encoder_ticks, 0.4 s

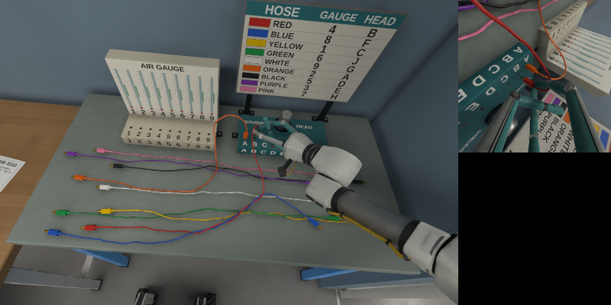R joints -64 116 31 102 58 15 31, 715 -291 99, 68 59 -44, 35 27 90, 33, tips 0 53 154, 7 1 199, -7 2 199. Torso joints 331. Base. Camera 236 -191 692, 54 -1 -84, 7 -100 6
1316,3366,2405,3207,2712,2217,2398,33,0,53,154,7,1,199,-7,2,199,331,0,0,2048

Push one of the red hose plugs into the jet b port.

1388,3426,2295,3200,2715,2235,2465,31,0,54,154,-6,1,194,6,0,195,334,0,0,2048
